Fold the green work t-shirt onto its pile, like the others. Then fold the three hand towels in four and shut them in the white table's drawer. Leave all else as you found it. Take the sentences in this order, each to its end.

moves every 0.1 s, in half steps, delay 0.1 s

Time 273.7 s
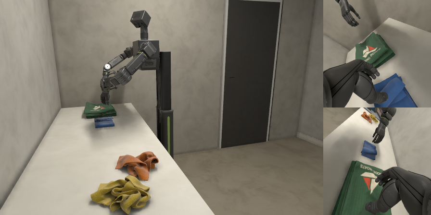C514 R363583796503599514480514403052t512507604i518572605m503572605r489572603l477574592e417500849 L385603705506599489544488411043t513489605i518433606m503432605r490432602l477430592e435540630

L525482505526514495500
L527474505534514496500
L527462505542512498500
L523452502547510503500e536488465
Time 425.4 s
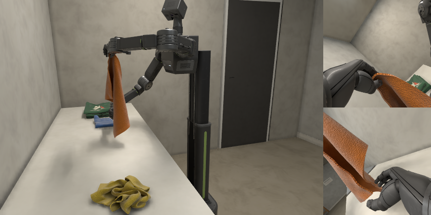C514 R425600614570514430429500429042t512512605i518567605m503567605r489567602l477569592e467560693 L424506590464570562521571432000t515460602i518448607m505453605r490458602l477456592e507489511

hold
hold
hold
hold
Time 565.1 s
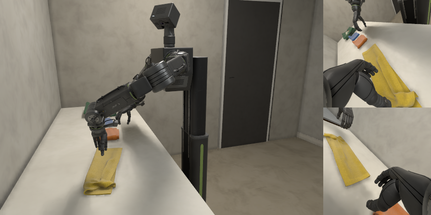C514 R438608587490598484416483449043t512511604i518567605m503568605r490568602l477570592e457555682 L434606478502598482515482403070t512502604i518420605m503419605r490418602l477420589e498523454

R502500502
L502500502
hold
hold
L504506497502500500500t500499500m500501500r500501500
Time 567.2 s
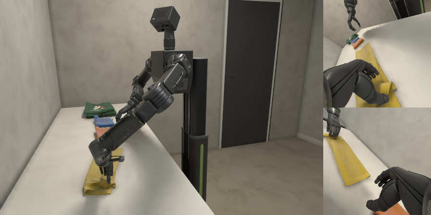C514 R438609587490598484416483449043t512511604i518567605m503568605r490568602l477570592e456558682 L441634468500600501512501401051t513492605i518429606m504429605r490428602l477430593e497543458

L504526499
L502514502
hold
hold
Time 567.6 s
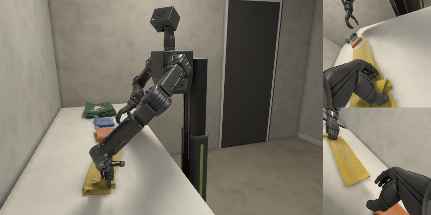C514 R438608587490598484416483449043t512511604i518567605m503568605r490568602l477570592e456558682 L442638468500600500512500401051t513492605i518429606m504429605r490428602l477430593e495546460

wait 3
Lr500503500l500500499
Lt500491499i500505500m500503500r500506500l500502499
Lt500500499i500501500m500502500r500502500l499496499
Lt500493500i500504500m500503500r500503500l499500498
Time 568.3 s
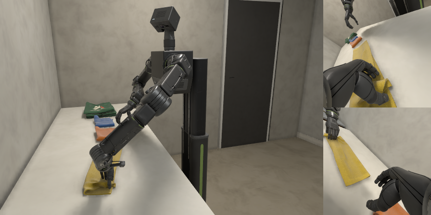C514 R438608587490598484416483449043t512511604i518567605m503568605r490568602l477570592e456558682 L442638468500600500512500401045t513489605i518431606m504430605r490432602l478433594e495546460

Lt501484498i500510499m500507499r500505500l499504498
hold
Lt502476493i500515497m500511498r500507500l500506499
Lt501487496i500510498m500509499r500508500l500506500
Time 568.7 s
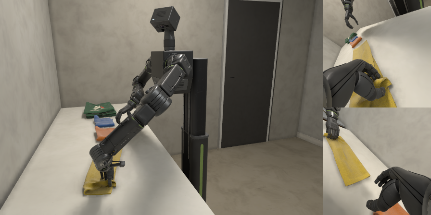C514 R438608588490598484416483449043t512511604i518567605m503568605r490568602l477570592e456558682 L442638468500600500512500401023t514475603i518440605m504436604r490437602l477437592e495546460

Lt500494498i500505499r500506500
Lt499507503i500497501m500500501r500501500l499500500
Lt498516504i500491502m500495501r500496500l500495500
Lt499518504i500491502m500494501r500495500l500494500
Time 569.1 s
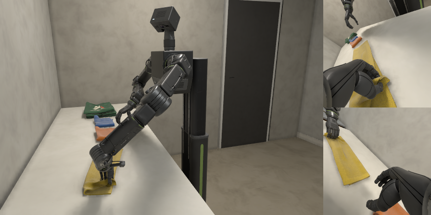C514 R438608588490598484416483449043t512511604i518567605m503568605r490568602l477570592e456558682 L442638468500600500512500401011t514468601i518446604m504443604r490442602l477441592e495546460

Lt499513502m500495501
Li500497500
hold
hold
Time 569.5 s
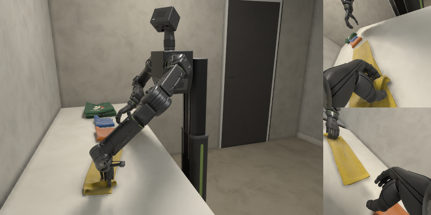C514 R438608587490598484416483449043t512511604i518567605m503568605r490568602l477570592e456558682 L442638468500600500512500401033t512484604i518438605m504438605r490437602l477435592e495546460

Lt500495500i500502500m500501500r500505500l500505500
Lt501482496i500508499m500504499r500506500l500506500
Lt503471491i500515497m500508498
Lt503471488i499516495m500509497r500504500l500504500
Lt503477488i499515495m500509497r500504500l500504500
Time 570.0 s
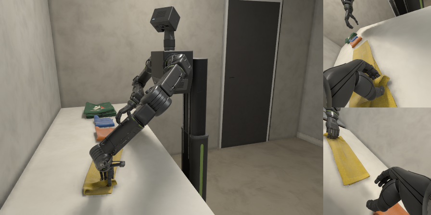C514 R438608588490598484416483449043t512511604i518567605m503568605r490568602l477570592e456558682 L442638468500600500512500401013t513469601i518445604m504442604r490442603l477441592e495546460

Lt502487494i499510497m500506499r500505500l500505500
Lt503481490i500514495m500506499r500505499
Lt503482491i500515495r500505499l500503500
Lt504477487i500518494m500507498r500505499l500503500
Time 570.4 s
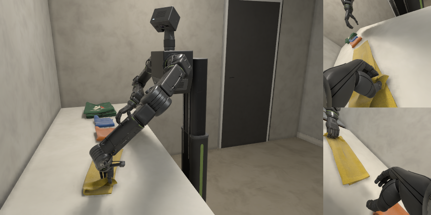C514 R438608588490598484416483449043t512511604i518567605m503568605r490568602l477570592e456558682 L442638468500600500512500401001t514462599i517447604m503448603r490445603l477445592e495546460

Lt504477486i500519493m500508498l500503500
L502498500500502500500t504476484i499521491m501509497r500504500l500503500
Lt503475483i498522491m501509497r500504500l500503500
Lt502474483
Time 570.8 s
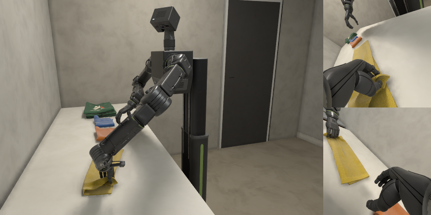C514 R438608588490598484416483449043t512511604i518567605m503568605r490568602l477570592e456558682 L442638468500600500512500401000t516461600i522447605m503450604r490449602l477449592e494546460

Ll500502500
Lt504473482i497522490m500509496r500503500
Li499523490m500510496l500502500
Li499524490
Lt505473482r500503499
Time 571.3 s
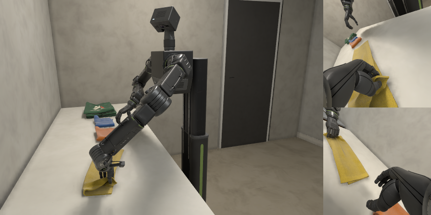C514 R438608588490598484416483449043t512511604i518567605m503568605r490568602l477570592e456558682 L442638468500600500511500401000t513461601i518447605m503451604r489452603l476452592e494546460

Lt505472482m501510496
Li500524489l501501500
Lt506471481
Li500525489m501511495r500502500
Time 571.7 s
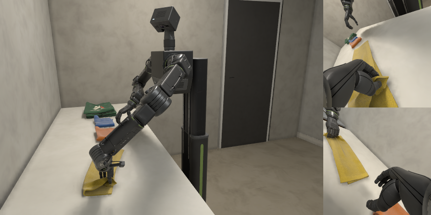C514 R438608588490598484416483449043t512511604i518567605m503568605r490568602l477570592e456558682 L442638468500600500511500401000t513461601i518447606m504451605r489454603l477453592e494546460

Lm500511495r500502500l500501500
hold
Lt505471480i499526488
Lm501511495r500502499l500501500
Lt506470480
L500494500498502500500
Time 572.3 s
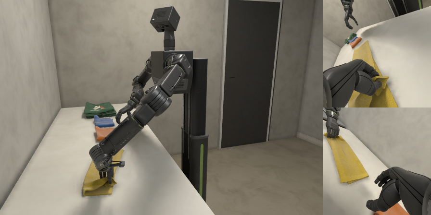C514 R438608588490598484416483449043t512511604i518567605m503568605r490568602l477570592e456558682 L442638468500600500511500401000t513461601i517447606m503452605r489455602l477455592e494546460

L500490500498504500500
L500482500496508499500
L500476498494512499500i499527488m501512494l500501500
L497468496492516500500r501502500
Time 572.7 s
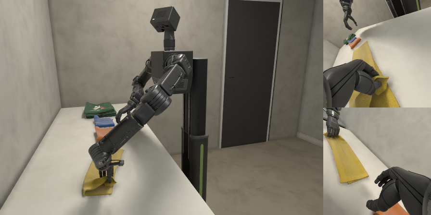C514 R438609587490598484416483449043t512511604i518567605m503568605r490568602l477570592e456558682 L441637468500600499508499400000t513461602i517447606m503452605r489456602l477455592e494545460

L497464494492520500500
L495460495492522500500t505469479
L495460493490522500500
L494462491490524502500
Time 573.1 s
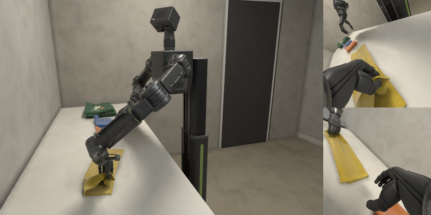C514 R438608587490598484416483449043t512511604i518567605m503568605r490568602l477570592e456558682 L441631467500600494497494400000t514461602i519448607m504452605r490457603l477456592e494542458

L494464491490524502500m500512494
L494468491490522502500e485476497
L495472493492520502500
L495478493494516501500
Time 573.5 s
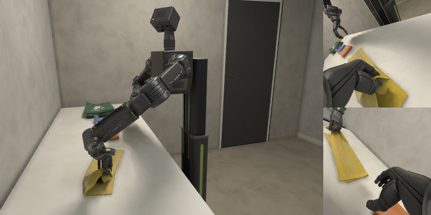C514 R438609587490598484416483449043t512511604i518567605m503568605r490568602l477570592e456558682 L439625465498599488484488402000t514461602i519447607m504452605r490457603l477456592e493538457

L497482494496512499500
hold
hold
hold
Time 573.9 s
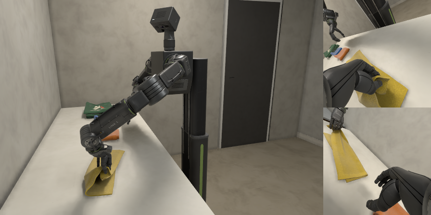C514 R438608588490598484416483449043t512511604i518567605m503568605r490568602l477570592e456558682 L439623464497599486477486404000t514461602i519447607m504453605r490457603l477456592e492535457

hold
L501498504
L499498506 B500502500
L498498513 B500505500
L497500515 B500507500
L498500519500500502500 B500509500
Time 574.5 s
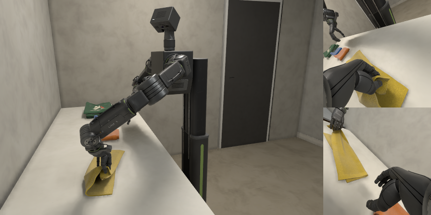C514 R438609587490598483416483449043t512511604i518567605m503568605r490568602l477570592e456558681 L438623464497599486477486404000t514461602i519447607m504453605r490457603l477456592e492535457

L495500525 B500511500
L494498530 B500513500
L492498534 B500514500
L491498536 B500515500
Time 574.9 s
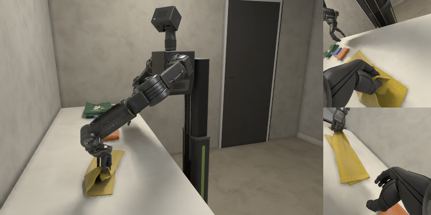C514 R440609582490598484416483449043t512511604i518567605m503568605r490568602l477570592e457558677 L439623463497599486477486404000t514461602i519447607m504453605r490457603l477456592e493535452

L491498538 B500515500
L491498540 B500516500
L491498540 B500516500
L491500540 B500515500
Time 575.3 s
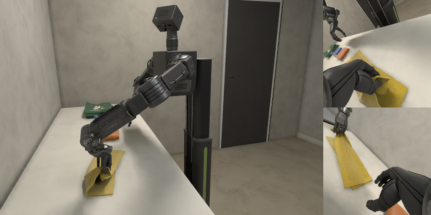C514 R442609575490598484416483449043t512511604i518567605m503568605r490568602l477570592e459558671 L439623463497599486477486404000t514461602i519447607m504453605r490457603l477456592e493535447

L491500536e483496507 B500514500
L491498536 B500513500
R500500502 L492498532 B500512500
L493498528 B500510500
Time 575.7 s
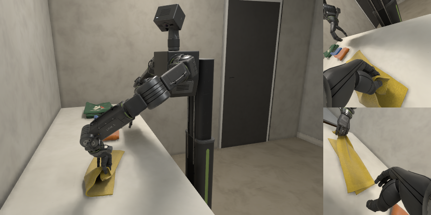C514 R444609570490598484416483449043t512511604i518567605m503568605r490568602l477570592e461559665 L439623463497599486478486404000t514461602i519447607m504453605r490457603l477456592e493535442

L496498523 B500508500
L497498517 B500506500
L498498513
hold
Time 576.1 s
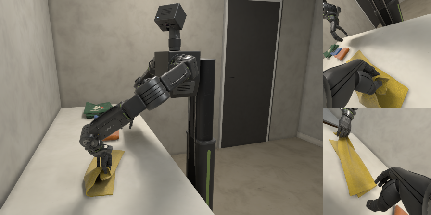C514 R444609566490598484416483449043t512511604i518567605m503568605r490568602l477570592e462559661 L439623463497599486477486404000t514461602i519447607m504453605r490457603l477456592e492535439

hold
hold
hold
hold
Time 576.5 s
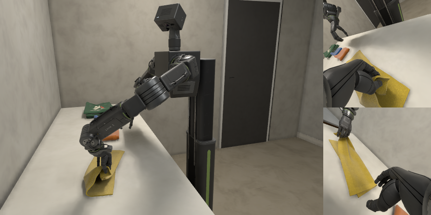C514 R444609567490598483416483449043t512511604i518567605m503568605r490568602l477570592e462559661 L438623464497599486477486404000t514461602i519447607m504453605r490457602l477456592e492535439

L500496500502498500500
L496492499504494499500
L491486498506492499500
L487482496506488501500
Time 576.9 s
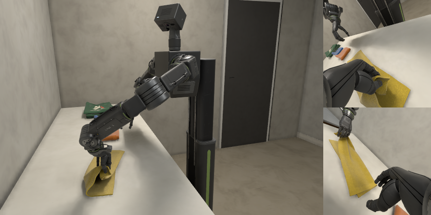C514 R444609567490598484416483449043t512511604i518567605m503568605r490568602l477570592e462559661 L438622464497599488479487403000t514461602i519447607m504453605r490457602l477456592e492535439

L481478498510484500500
L477476496512480500500
L475476497514478499500
L473478495514478499500
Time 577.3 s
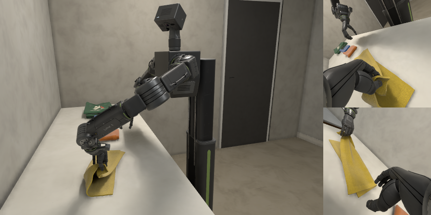C514 R444609567490598484416483449043t512511604i518567605m503568605r490568602l477570592e462559661 L435619464499600493488493401000t514461602i519447607m504453605r490457602l477456592e492535439

L473482495514478499500
L471484495514478499500
L471490497513478502500
L469492498511478504500
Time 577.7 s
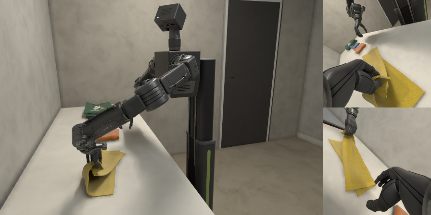C514 R444609567490598484416483449043t512511604i518567605m503568605r490568602l477570592e462559661 L430616463500600501501501400000t514461602i519447607m503453605r490457602l477456592e491536440

L469496498509476504500l500501500
L469496500509476506500
L470496502509476506500
L468496502509478506500
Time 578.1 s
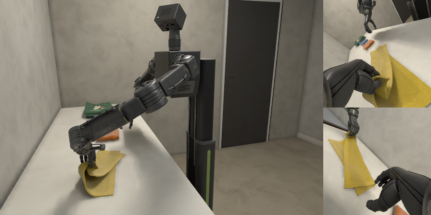C514 R444609567490598484416483449043t512511604i518567605m503568605r490568602l477570592e462559661 L424616463497600507514507401000t514460602i519447607m503453605r490457602l477457592e491539441

L470498502507480507500
L474498501505482505500e489504506
L480498502505486505500
L486498503503490504500i497528487
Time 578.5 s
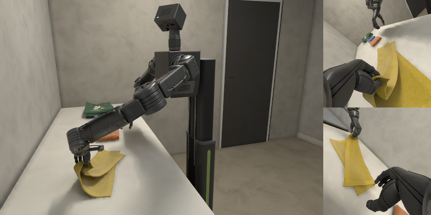C514 R444609567490598484416483449043t512511604i518567605m503568605r490568602l477570592e462559661 L419616463493599511525512404000t514460602i519447607m503453605r490457602l477457592e490540442

L493498503503494504500
Lr500501500
hold
Lm501512494
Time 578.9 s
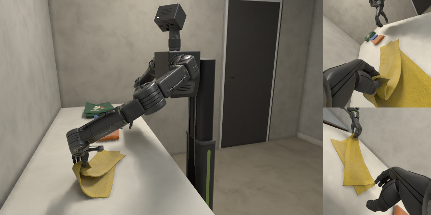C514 R444609567490598484416483449043t512511604i518567605m503568605r490568602l477570592e462559661 L417616463491599512528514405000t514460602i519447607m503453605r490457603l477457592e489540442

hold
hold
hold
hold
R491498506498500498500 L500492502502498498500
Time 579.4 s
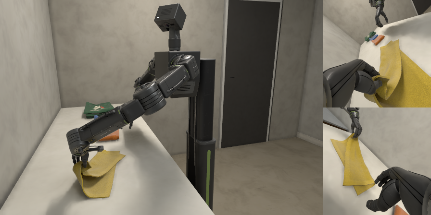C514 R444609567490598484416483449043t512511604i518567605m503568605r490568602l477570592e462559661 L417616463491599512528514405000t514460602i519448607m505453605r490458603l477457592e490540442

R480496510495498495500 L501486504503494493500
R463492517490498490500 L499478506504492489500
R450490524485498487500 L498470509505490485500
R435486533481498483500 L496462511506486480500e492490502
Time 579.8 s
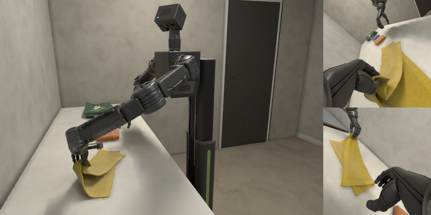C514 R442608568493598481416484448043t512511604i518567605m503568605r490568602l477570592e462555663 L417614464494599513531514406000t514460602i519448607m505453605r490458603l477457592e489540442

R424484537476496480500 L495454515508484476500
R419482542475496478500 L495450517509482474500
R420482542473496477500 L495448517511480473500
R428482540473496477500 L496448519511480471500
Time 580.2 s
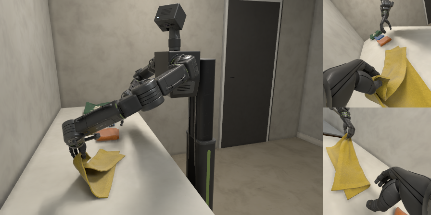C514 R429606574505595468415487448043t512511604i518567605m503568605r490568602l477570592e461544669 L416606466507598518542513410000t514460602i519448607m505453605r490458603l477457592e488537442

R436482539473496477500 L494448520511480471500
R448482537473498479500 L494450522511480473500
R456482537473500479500 L496452519514480475500
R466484533476504482500 L498454521514480479500
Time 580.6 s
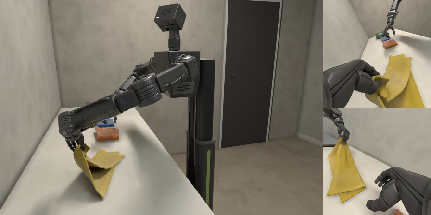C514 R419603580519587455415491447043t512511604i518567605m503568605r490568602l477570592e461535672 L415598470520595525554511417000t514460602i519448607m505453605r490458603l477457592e486534442

R470486532479508486500 L498456519515480483500
R475490529481510487500i500501500 L498458521515478485500
R477492529481510487500 L496454523515476485500
R479490530479510486500 L497452527517474482500
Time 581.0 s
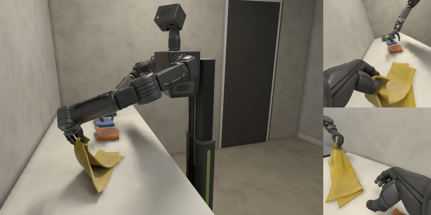C514 R414601585525579444413493452044t512511604i518567605m503568605r490568602l477570592e461531672 L415591474526590536565511425000t514460602i519448607m505453605r490458603l477457592e487532442

R479488530479510486500 L497450529519474482500e511500492
R481488530477510486500t500499500m500501500r500501500l500501500 L497450529519472482500e517506491
R483488530477510486500 L498450531519472482500e517506491
R485490529477510486500 L496448531519472482500e515502491
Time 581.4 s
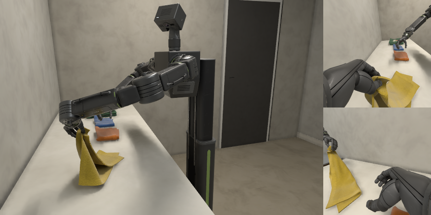C514 R410599590527570434410495457044t512511604i518568605m503568605r490568602l477570592e464533674 L414582479529583549577511437000t514460602i519448607m505452605r490458603l477457592e489531440

R485490527477510484500 L498448531521472482500e515502491
R489490527477510484500 L498448531521472482500e515500491
R491488526479510484500 L498450531521472482500
R495490527479510486500 L500452531519474482500
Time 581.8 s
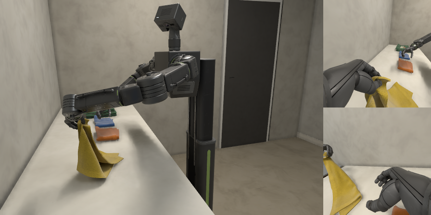C514 R407597594529558424407498463045t512511604i518568605m503568605r489569602l477571592e466535674 L413574485528573562587508451000t514460602i519447607m505452605r490458603l477457592e492531438

R497490527480512490500 L500452531522472486500
R499490527482514493500t500499500i500501500 L502452530522472490500
R499488529483516495500 L501450528523470493500
R501488528485516497500m500501500r500501500 L503450528524470495500e528506488
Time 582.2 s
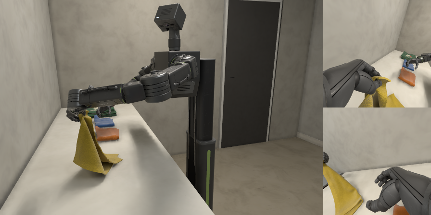C514 R406596598527547416405500469046t512510604i518568605m503568605r489569602l477571592e471539675 L412566490523563574594505466000t514460602i519447607m505452605r490458603l477457592e496529436

R501488528483516497500 L503452528524470497500
R503488526485516497500 L506454529526470495500
R503488526483516497500 L506454529526470495500e529506490
R505488526485516497500i499501500l500501500 L506454529526470495500
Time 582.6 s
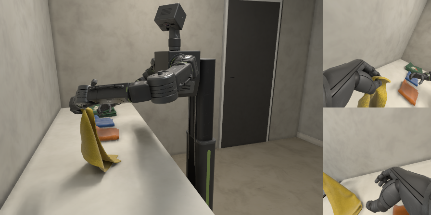C514 R406593602520539410402499478047t512510604i518569605m503569605r489570602l477571592e478544676 L412557495511552585599506484000t514459602i519447607m505452605r490458603l477457592e501529434

R507488525483516497500 L506454529524472497500
R508486523485516499500i500501500 L506452529524472497500
R508488523485516499500 L508454531524472495500
R510488520485516497500t500499500 L508456529524472495500
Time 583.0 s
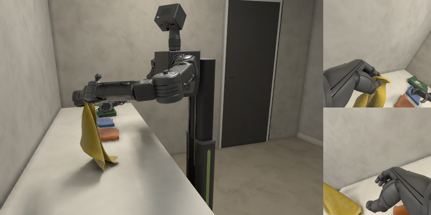C514 R406592606513531406401499486047t512510604i517569605m503569605r489570602l477572592e486548676 L412550500499541591600505499000t514459601i519447607m505452605r490458603l477457592e505529432

R510490519485514497500 L507462527522474496500
R511490516487512498500e537524493 L506468521518478497500
R509492513492508500500e531524492 L505474517514484497500
R508494509494506499500e525520491 L504480511510488498500
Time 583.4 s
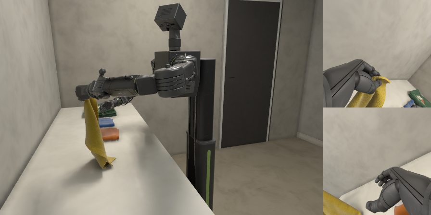C514 R407589609504523403400500495048t512509604i518570605m503569605r489570602l477572592e492552675 L413543505484529594599501516000t514459601i519447607m505452605r490458603l477457592e507524431

hold
hold
hold
hold
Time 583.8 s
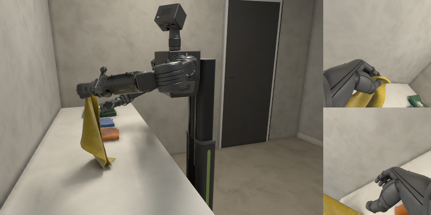C514 R408589610503521402400500497048t512509604i518570605m503569605r489570602l477572592e496554674 L413541506481526595598500520000t514459601i519447607m505452605r490458603l477457592e507520431

hold
hold
R504496499
hold
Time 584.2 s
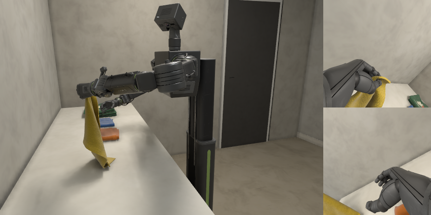C514 R408589610503521402400500497048t512509604i518570605m503569605r489570602l477572592e496554674 L413541506481526595598500520000t514459601i519447607m505452605r490458603l477457592e507520431

hold
hold
hold
hold
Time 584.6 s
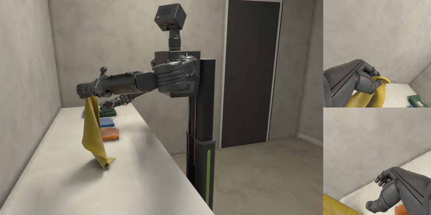C514 R408589610503521402400500497048t512509604i518570605m503569605r489570602l477572592e496554674 L413541506481526595598500520000t514459601i519447607m505452605r490458603l477457592e507520431

hold
hold
B495496500
B486487500
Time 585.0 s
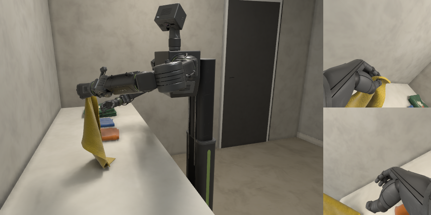C514 R408589610503521402400500497048t512509604i518570605m503569605r489570602l477572592e496554674 L413541506481526595598500520000t514459601i519447607m505452605r490458603l477457592e507520431

B474477499
B465469499
B458463499
B457461499
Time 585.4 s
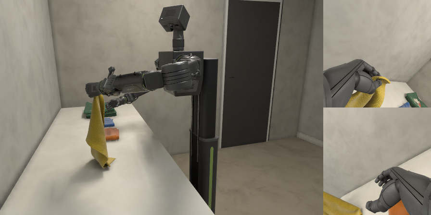C514 R417589623503521402400500497048t512509604i518570605m503569605r489570602l477572592e504554685 L421541519481526595598500520000t514459601i519447607m505452605r490458603l477457592e514520442

B459463499
B465469499
B473477500
B484486500
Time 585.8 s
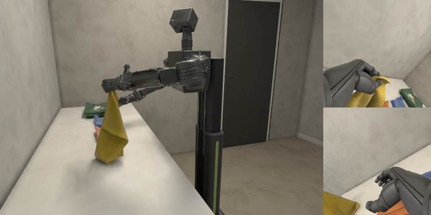C514 R429589644502520402400500498048t512509604i518570605m503569605r489570602l477572592e515554705 L433541540481526595598500519000t514459601i519447607m505452605r490458603l477457592e525521462

hold
hold
hold
hold
